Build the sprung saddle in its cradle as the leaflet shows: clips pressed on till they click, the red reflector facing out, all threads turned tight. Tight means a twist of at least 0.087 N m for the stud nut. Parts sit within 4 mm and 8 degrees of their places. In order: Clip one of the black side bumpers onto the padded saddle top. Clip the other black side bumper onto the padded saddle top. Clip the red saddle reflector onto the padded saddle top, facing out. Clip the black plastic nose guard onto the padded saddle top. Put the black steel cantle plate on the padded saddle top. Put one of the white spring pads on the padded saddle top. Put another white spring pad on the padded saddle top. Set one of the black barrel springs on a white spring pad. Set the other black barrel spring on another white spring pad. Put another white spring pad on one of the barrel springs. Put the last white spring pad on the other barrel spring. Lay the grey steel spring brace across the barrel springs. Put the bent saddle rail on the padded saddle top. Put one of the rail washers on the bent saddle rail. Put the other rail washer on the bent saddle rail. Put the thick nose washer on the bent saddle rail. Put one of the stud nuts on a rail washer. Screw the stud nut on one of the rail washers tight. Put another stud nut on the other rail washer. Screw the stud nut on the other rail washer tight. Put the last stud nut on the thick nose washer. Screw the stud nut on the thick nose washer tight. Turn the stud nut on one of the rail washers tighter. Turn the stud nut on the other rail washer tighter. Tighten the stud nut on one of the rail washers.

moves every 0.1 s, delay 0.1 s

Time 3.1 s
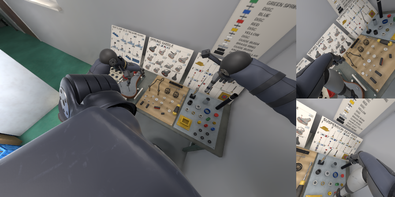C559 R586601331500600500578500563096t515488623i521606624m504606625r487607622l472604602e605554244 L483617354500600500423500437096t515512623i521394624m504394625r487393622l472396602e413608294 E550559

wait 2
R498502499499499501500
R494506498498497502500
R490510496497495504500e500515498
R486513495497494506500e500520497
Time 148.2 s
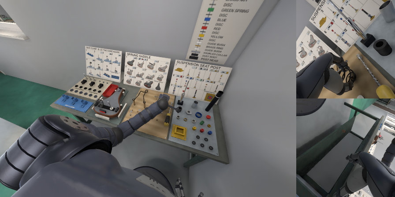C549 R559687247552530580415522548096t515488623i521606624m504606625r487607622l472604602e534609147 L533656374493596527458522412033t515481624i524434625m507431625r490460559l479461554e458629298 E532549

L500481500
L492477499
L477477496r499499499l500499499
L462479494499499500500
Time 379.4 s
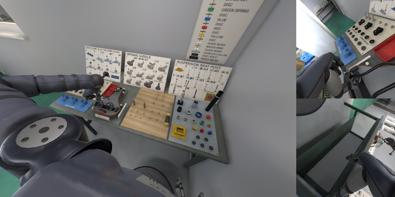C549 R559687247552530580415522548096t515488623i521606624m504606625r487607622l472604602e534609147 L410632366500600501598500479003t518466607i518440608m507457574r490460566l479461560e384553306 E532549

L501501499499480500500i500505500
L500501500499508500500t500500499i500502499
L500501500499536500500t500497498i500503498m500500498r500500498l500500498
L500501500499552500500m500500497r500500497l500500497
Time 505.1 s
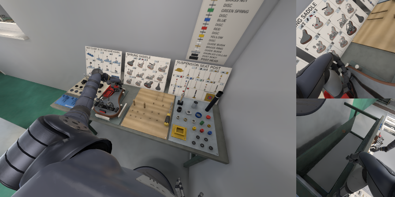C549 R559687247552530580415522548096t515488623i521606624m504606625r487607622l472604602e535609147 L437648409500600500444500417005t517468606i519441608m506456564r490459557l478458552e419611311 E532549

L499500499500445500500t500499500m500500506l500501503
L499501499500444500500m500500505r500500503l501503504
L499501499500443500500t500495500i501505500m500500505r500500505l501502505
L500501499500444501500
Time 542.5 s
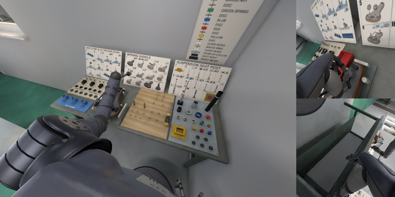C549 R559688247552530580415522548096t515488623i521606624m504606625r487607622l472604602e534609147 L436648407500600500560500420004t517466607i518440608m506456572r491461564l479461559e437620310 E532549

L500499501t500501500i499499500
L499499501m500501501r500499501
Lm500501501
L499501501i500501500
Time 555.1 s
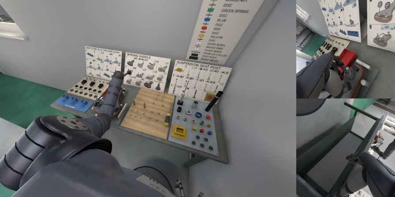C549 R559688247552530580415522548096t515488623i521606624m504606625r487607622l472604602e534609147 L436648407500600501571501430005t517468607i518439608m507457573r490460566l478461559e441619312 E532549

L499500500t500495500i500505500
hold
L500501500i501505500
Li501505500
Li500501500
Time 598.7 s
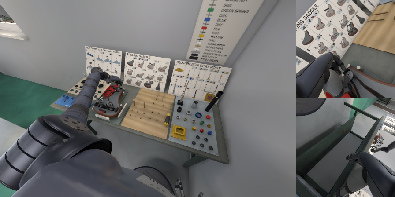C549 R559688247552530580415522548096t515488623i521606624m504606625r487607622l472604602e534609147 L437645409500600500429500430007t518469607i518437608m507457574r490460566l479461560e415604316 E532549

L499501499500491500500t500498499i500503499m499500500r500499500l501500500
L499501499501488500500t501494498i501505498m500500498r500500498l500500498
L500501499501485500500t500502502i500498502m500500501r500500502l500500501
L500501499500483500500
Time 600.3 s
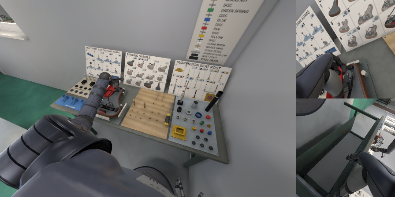C549 R559688247552530580415522548096t515488623i521606624m504606625r487607622l472604602e534609147 L436647408500600500500500400004t518467607i518439608m507457574r490460566l478461559e420614307 E532549

L500500500500498500500
L500500500500498500500
L500500500500497500500
hold
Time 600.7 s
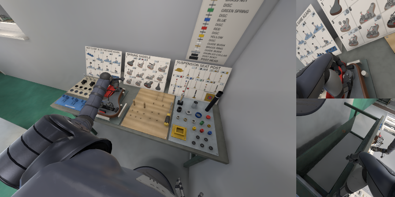C549 R559688247552530580415522548096t515488623i521606624m504606625r487607622l472604602e534609147 L436647408500600500504500400004t518467607i518439608m507457574r490460566l478461559e420615307 E532549

L500500500500498500500
L500500500500498500500
L500501500500497500500
hold
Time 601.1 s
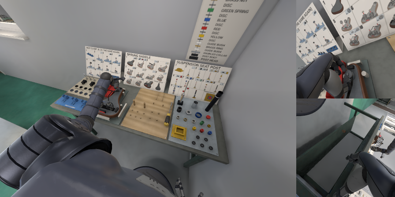C549 R559688247552530580415522548096t515488623i521606624m504606625r487607622l472604602e534609147 L436648408500600500507500400004t518467607i518439608m507457574r490460566l478461559e421615307 E532549

L501500499500498500500
L500500499500498500500
L500500500500497500500
hold
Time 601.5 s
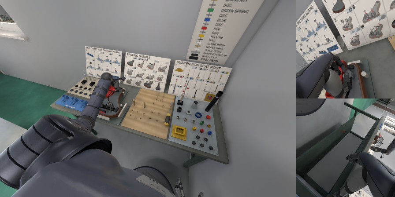C549 R559688247552530580415522548096t515488623i521606624m504606625r487607622l472604602e534609147 L436648408500600500511500401004t518467607i518439608m507457574r490460566l478461559e422615307 E532549

L500500500500498500500
L500500500500497501500
L500500500
L500500500500498500500
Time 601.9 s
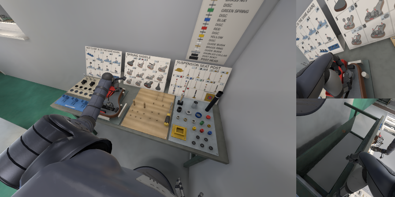C549 R559688247552530580415522548096t515488623i521606624m504606625r487607622l472604602e534609147 L436648408499600500514500401004t518467607i518439608m507457574r490460566l478461559e422616307 E532549

L500500500500497500500
hold
L501500500500498500500
L500501500500498500500
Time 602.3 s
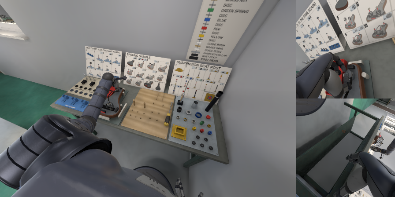C549 R559688247552530580415522548096t515488623i521606624m504606625r487607622l472604602e534609147 L436648408499600500517501401004t518467607i518439608m507457574r490460566l478461559e423616307 E532549

L500501500500498500500
L500500500500497500500
hold
L500500500500498500500
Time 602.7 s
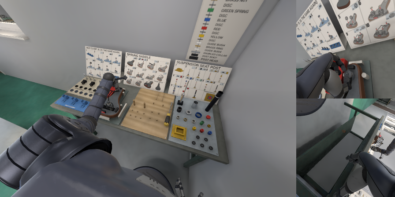C549 R559688247552530580415522548096t515488623i521606624m504606625r487607622l472604602e534609147 L436648408500600500521501402004t518467607i518439608m507457574r490460566l478461559e424616307 E532549

L500501500500497500500
hold
L500500500500498500500
L500500500500498500500
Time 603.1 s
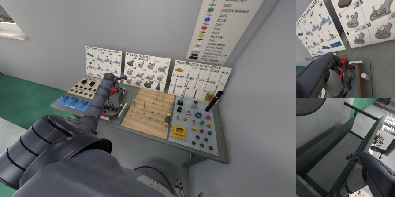C549 R559688247552530580415522548096t515488623i521606624m504606625r487607622l472604602e534609147 L436648408500600500524500403004t518467607i518439608m507457574r490460566l478461559e425617307 E532549

L500500500500497500500
hold
L500500499500499500500
hold
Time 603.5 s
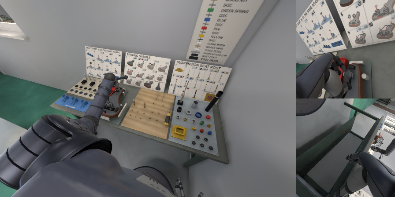C549 R559688247552530580415522548096t515488623i521606624m504606625r487607622l472604602e534609147 L436648408500600500527501404004t518467607i518439608m507457574r490460566l478461559e426617308 E532549

L500500500
hold
Lt500496500i501504500
Lt500495500i501505500
Li501505500
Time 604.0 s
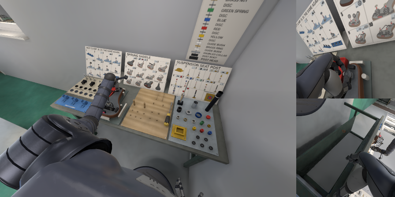C549 R559688247552530580415522548096t515488623i521606624m504606625r487607622l472604602e534609147 L436648408500600500527500404001t518465607i519442608m507457574r490460566l478461559e426617308 E532549

Lt500502500i500505500
Li500505499
Lt501493495i502508495m500500499r500500498l501500499
Lt502483489i504515488m500500497r500500497l501500497
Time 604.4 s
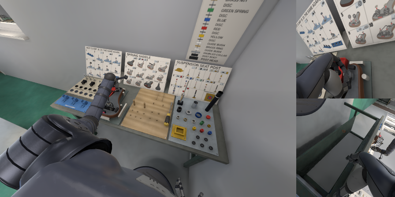C549 R559688247552530580415522547096t515488623i521606624m504606625r487607622l472604602e534609147 L436648409500600501527501404000t518466607i519445609m507457574r490460566l478461559e426617308 E532549

Lt503476484i505521483
Lm500500497r500500497
Lt503475484i505523482m500500497r500500497l500500498
Lt503476483m500500497l500500498
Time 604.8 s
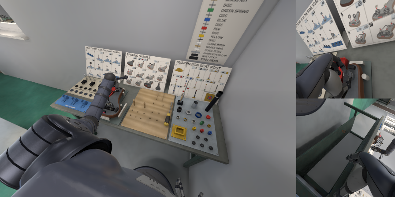C549 R559688247552530580415522548096t515488623i521606624m504606625r487607622l472604602e534609147 L436648409500600500527501404000t518465607i519445609m507457570r490460562l479461556e426617308 E532549

Lm500500497r500500497l500500498
Li505523481m500500497r500500497l500499498
hold
Lm500500497r500499497l500499498
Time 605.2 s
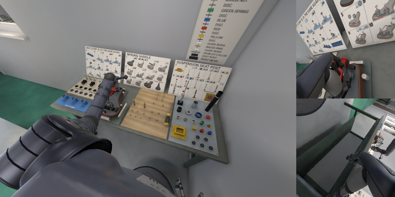C549 R559688247552530580415522548096t515488623i521606624m504606625r487607622l472604602e534609147 L436648409500600500527501404000t518465607i519445609m507456566r490460559l479460554e426617308 E532549

hold
hold
Lm500499498r499499499l500499498
hold
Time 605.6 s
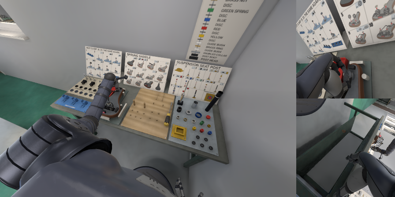C549 R559688247552530580415522548096t515488623i521606624m504606625r487607622l472604602e534609147 L436648409500600500527501404000t518465607i519445609m507456563r490459557l478459551e426617308 E532549

hold
Lr500498499
hold
hold
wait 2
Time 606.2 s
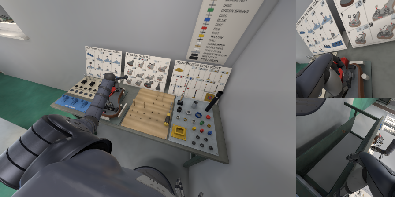C549 R559688247552530580415522548096t515488623i521606624m504606625r487607622l472604602e534609147 L436648409500600500527501404000t518465607i519445609m507455563r490457556l478458551e426617308 E532549

hold
hold
hold
hold
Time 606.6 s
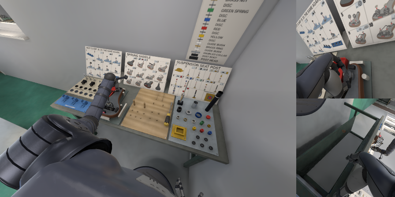C549 R559688247552530580415522548096t515488623i521606624m504606625r487607622l472604602e534609147 L436648409500600500527501404000t518465607i519445609m507455563r490457556l478458551e426617308 E532549

hold
hold
hold
hold
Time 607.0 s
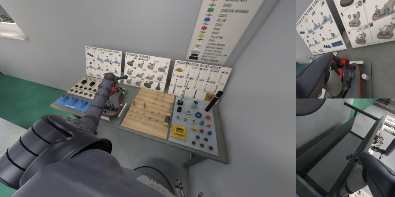C549 R559688247552530580415522548096t515488623i521606624m504606625r487607622l472604602e534609147 L436648409500600500527501404000t518465607i519445609m507455563r490457556l478458551e426617308 E532549

hold
hold
hold
hold
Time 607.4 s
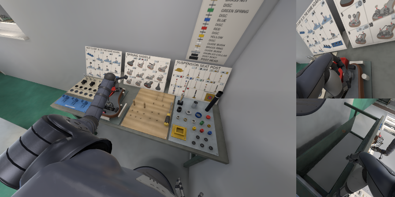C549 R559688247552530580415522548096t515488623i521606624m504606625r487607622l472604602e534609147 L436648409500600500527501404000t518465607i519445609m507455563r490457556l478458551e426617308 E532549

hold
hold
hold
hold
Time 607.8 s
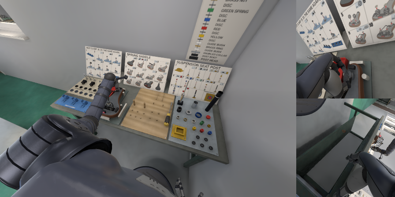C549 R559688247552530580415522548096t515488623i521606624m504606625r487607622l472604602e534609147 L436648409500600500527501404000t518465607i519445609m507455563r490457556l478458551e426617308 E532549

hold
hold
L500501500500510500500
L500501500500520500500
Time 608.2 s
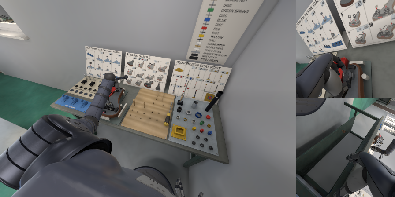C549 R559688247552530580415522548096t515488623i521606624m504606625r487607622l472604602e534609147 L436648409500600500522500402000t518465607i519445609m507455563r490457556l478458551e424616308 E532549

L501501500500524500500
L501501500500524500500
L501501500500525500500
L501501500500525500500
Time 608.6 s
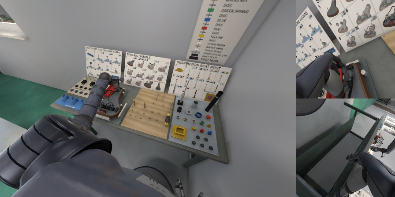C549 R559688247552530580415522548096t515488623i521606624m504606625r487607622l472604602e534609147 L436648409500600500492500400000t520465607i518445609m507455563r490457556l478458551e419614307 E532549

L502501500500525500500
L502501500500523500500
L502501499500515500500
hold
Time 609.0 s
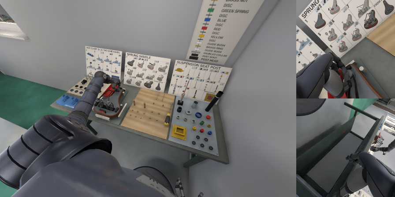C549 R559688247552530580415522547096t515488623i521606624m504606625r487607622l472604602e535609147 L436648409500600501458501409000t520465607i518445609m507455563r490457556l478458551e414608310 E532549

hold
hold
hold
hold
Li506524480
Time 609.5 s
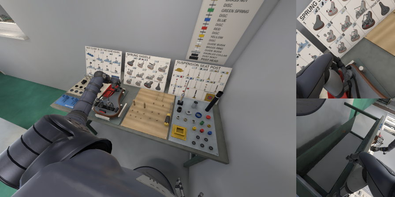C549 R559688247552530580415522548096t515488623i521606624m504606625r487607622l472604602e534609147 L436648409500600501458501409000t520465607i518445609m507455563r490457556l478458551e414608310 E532549

hold
hold
hold
L501499500500500500500
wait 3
L500500500
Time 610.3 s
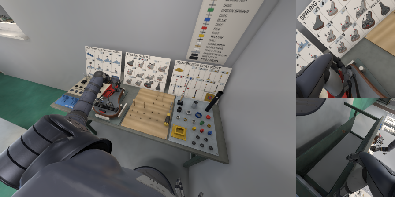C549 R559688247552530580415522548096t515488623i521606624m504606625r487607622l472604602e534609147 L436648409500600501458501409000t520465607i518445609m507455563r490457556l478458551e414608310 E532549

hold
hold
hold
Lt499481487i504519485
Lt499493497i501507496
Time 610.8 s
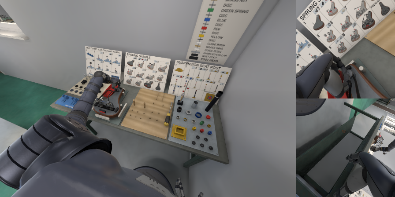C549 R559688247552530580415522548096t515488623i521606624m504606625r487607622l472604602e534609147 L436648409500600501458501409000t520465607i518445609m507455563r490457556l478458551e414608310 E532549

Lt500501500i500499500
Lt500502500i500498500
Lt501504500i500496500
Lt500505500i499495500
Lt499504499i499494499m500501505r500502504l500501504
Lt497501499m500502507r500501503l500501503
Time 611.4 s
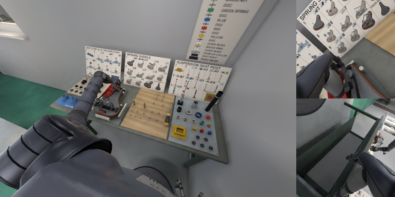C549 R559688247552530580415522548096t515488623i521606624m504606625r487607622l472604602e534609147 L436648409500600501458501409006t520469607i518440609m507456564r490457556l478459551e414608310 E532549

Lm500502508r500502507l501502506
Lt497500501m500500506r500501504l500501503
Lt497501501m500499504r500500504
Lm500499503r500500502l500500502
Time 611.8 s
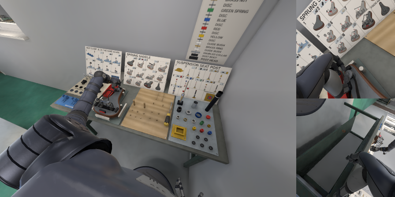C549 R559688247552530580415522548096t515488623i521606624m504606625r487607622l472604602e534609147 L436648409500600501458500409006t518468606i518437608m507457572r490459563l478460556e414608310 E532549

L500500499r500500502
L501498499r500500502
L502496498500501500500r500500502l501500502
L502494499t500501500r500501501
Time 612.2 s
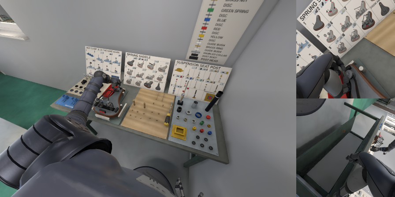C549 R559688247552530580415522548096t515488623i521606624m504606625r487607622l472604602e534609147 L436647409500600500457500410007t516469607i518437608m507457574r490459565l478460558e414608310 E532549

L501494500t501500500r500501501
L501496500
L501498500
L500499500
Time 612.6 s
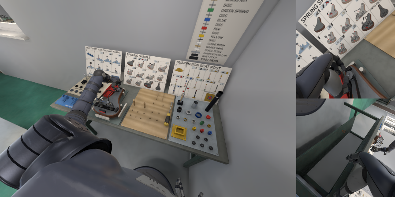C549 R559688247552530580415522548096t515488623i521606624m504606625r487607622l472604602e534609147 L437645409500600500457500410007t517469607i518437608m507457574r490460566l479460559e413608310 E532549

hold
hold
hold
hold
